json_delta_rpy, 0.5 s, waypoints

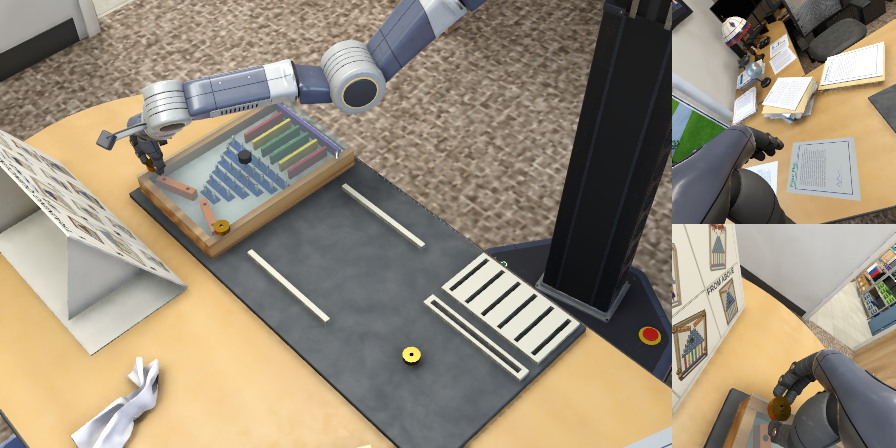R 479 -656 71, 0 0 -100, -36 -93 0, 23, tips 13 27 124, 24 66 125, 6 65 125, -10 40 57, -22 41 52. L 371 333 413, 0 0 -100, -100 0 0, 96, tips 15 12 123, 21 -106 124, 4 -106 125, -13 -107 122, -28 -104 102. Base. Camera 1179 297 1189, -52 -40 -76, -58 82 -4

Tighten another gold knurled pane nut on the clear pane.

{"right": {"position": {"x": -0.7, "y": 0.5, "z": -0.2}, "rotation": {"roll": -0.1, "pitch": -0.2, "yaw": 54.7}, "grip": 0.36, "thumb": {"thumb_x": 1.0, "thumb_y": -5.0, "thumb_z": 0.0}, "index": {"index_x": 0.0, "index_y": 5.0, "index_z": 0.0}, "middle": {"middle_x": 0.0, "middle_y": 7.0, "middle_z": -0.4}, "ring": {"ring_x": 0.0, "ring_y": -0.2, "ring_z": 7.9}, "little": {"little_x": 1.6, "little_y": -3.0, "little_z": 4.8}}, "left": {"position": {"x": -0.6, "y": 0.1, "z": 0.3}}}
